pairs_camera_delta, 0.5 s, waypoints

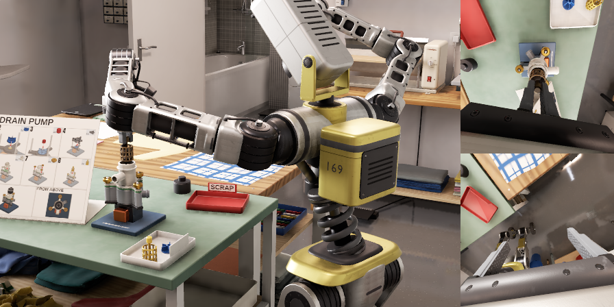R 257 -228 2061, 0 96 27, 74 -18 65, 110. L -279 -41 1818, 0 96 27, -66 20 -72, 12. Base. Camera 704, 0 -96 -27

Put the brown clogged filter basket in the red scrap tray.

R: position x=+0 y=+0 z=+0 rotation rx=-0.1 ry=+0.0 rz=+0.0 | L: position x=+68 y=-5 z=+50 rotation rx=-0.1 ry=+0.5 rz=+0.1 grip=-12 | base forward=+0 left=+0 turn_left=+0.0
